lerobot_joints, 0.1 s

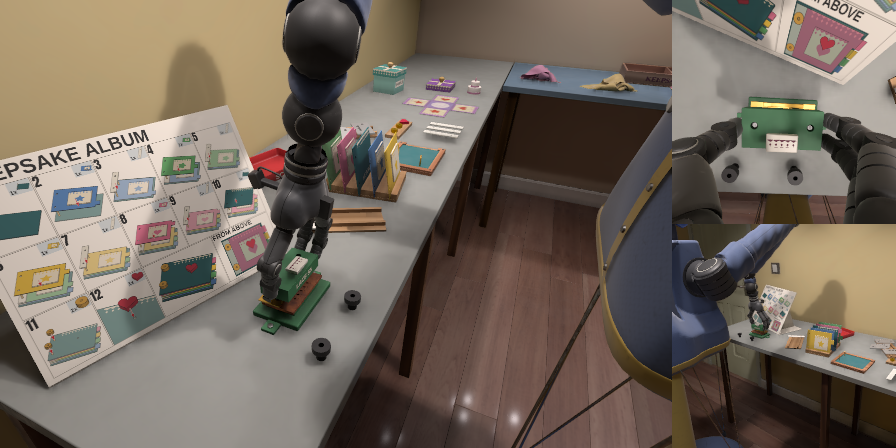R joints 119 2 -128 121 -49 -1 -68, 602 80 74, 17 0 -99, 0 -100 0, 99, tips 0 -63 177, 15 58 178, -15 58 178. Torso joints 661. Base. Camera 303 552 509, 36 -77 -54, -90 -43 1
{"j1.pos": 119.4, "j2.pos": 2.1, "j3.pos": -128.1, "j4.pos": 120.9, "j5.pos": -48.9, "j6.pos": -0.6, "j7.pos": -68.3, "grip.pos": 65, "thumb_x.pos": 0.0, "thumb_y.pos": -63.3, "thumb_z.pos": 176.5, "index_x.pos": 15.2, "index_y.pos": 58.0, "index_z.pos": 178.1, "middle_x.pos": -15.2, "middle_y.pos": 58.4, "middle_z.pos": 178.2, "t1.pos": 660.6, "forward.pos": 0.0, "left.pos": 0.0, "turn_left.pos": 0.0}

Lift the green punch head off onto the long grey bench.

{"j1.pos": 120.5, "j2.pos": 2.7, "j3.pos": -127.4, "j4.pos": 121.3, "j5.pos": -49.4, "j6.pos": 0.6, "j7.pos": -68.2, "grip.pos": 55, "thumb_x.pos": 0.0, "thumb_y.pos": -53.1, "thumb_z.pos": 176.6, "index_x.pos": 15.2, "index_y.pos": 50.1, "index_z.pos": 178.1, "middle_x.pos": -15.2, "middle_y.pos": 50.4, "middle_z.pos": 178.2, "t1.pos": 660.7, "forward.pos": 0.0, "left.pos": 0.0, "turn_left.pos": 0.0}
